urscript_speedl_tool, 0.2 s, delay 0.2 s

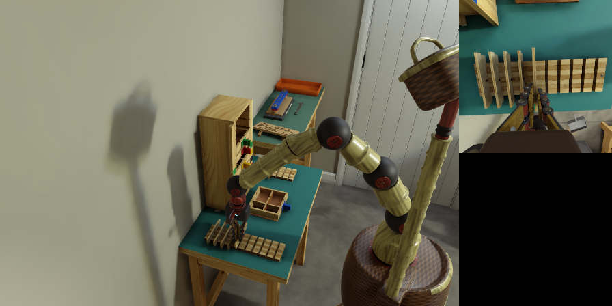R 4 1207 1135, 0 100 0, 93 -1 -37, 5. Base. Camera 1268, -2 56 82, 100 3 0

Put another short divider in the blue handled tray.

speedl(in_tool([0.096, 0.112, -0.010, 0.01, 0.00, -0.63]), a=5)
rq_move(255)
set_base([0.000, 0.000, 0.00])
